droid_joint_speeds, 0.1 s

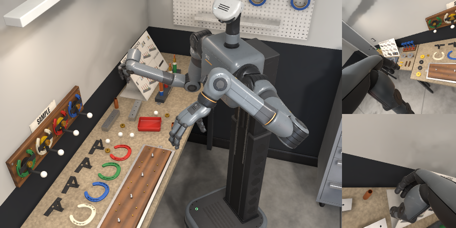R joints -2 12 28 112 -19 -93 51, 371 -575 1069, 0 0 -100, 12 -99 0, 32, tips 17 23 123, 26 71 125, 6 71 124, -13 41 67. L joints 14 84 27 123 86 -97 34, 472 381 1430, 0 0 -100, -100 0 0, 96, tips 17 13 122, 29 -106 123, 6 -107 125, -18 -107 121. Torso joints 857. Base. Camera 940 1258 2318, -33 -71 -63, -90 44 -3

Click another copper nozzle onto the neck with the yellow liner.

[0.46, 0.06, -0.04, -0.91, -0.39, 0.10, 0.75, 0.67, 0.000, 0.000, 0.000, 0.000, 0.000, 0.000, 0.000, 0.000, 0.000, 0.000, 0.000, 0.000, 0.00, 0.00, -0.01, -0.01, 0.00, 0.01, -0.01, 0.00, 0.000, 0.000, 0.000, 0.000, 0.000, 0.000, 0.000, 0.000, 0.000, 0.000, 0.000, 0.000, 0.000, 0.000, 0.000, 0.00]
